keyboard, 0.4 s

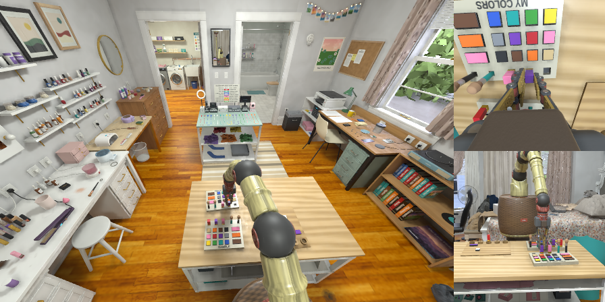R 19 1021 676, 0 100 -2, 99 0 13, 19. Base. Camera 1092, 0 61 79, 100 0 0

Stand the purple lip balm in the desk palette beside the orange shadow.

> f1 z16
